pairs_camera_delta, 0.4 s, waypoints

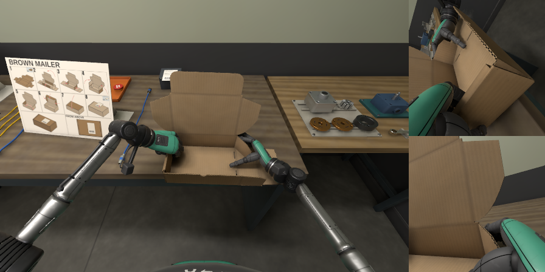R 116 57 664, -84 11 53, 8 -94 32, 96, tips 32 -11 122, 21 100 126, 4 106 125, -13 107 122, -28 104 102. L -126 66 648, -6 33 94, -100 -4 -5, 5, tips 16 -39 122, 20 -58 124, 4 -59 124, -12 -59 122, -27 -60 109. Base. Head 0 46. Camera 552, 0 -68 -74

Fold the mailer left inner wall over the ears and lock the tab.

R: position x=-2 y=+6 z=+4 rotation rx=+1.2 ry=+0.5 rz=-0.8 grip=-1 thumb thumb_x=-19 thumb_y=-4 thumb_z=-2 index index_x=+1 index_y=-4 index_z=+0 middle middle_x=+0 middle_y=+0 middle_z=+0 ring ring_x=+0 ring_y=+0 ring_z=+0 little little_x=+0 little_y=+0 little_z=+0 | L: position x=+0 y=-5 z=+0 rotation rx=+16.4 ry=-0.8 rz=+2.2 grip=-5 thumb thumb_x=+0 thumb_y=-14 thumb_z=-5 index index_x=+0 index_y=+7 index_z=-2 middle middle_x=+0 middle_y=+8 middle_z=-4 ring ring_x=+1 ring_y=+4 ring_z=-2 little little_x=+0 little_y=+3 little_z=+0 | base forward=+0 left=+0 turn_left=+0.0
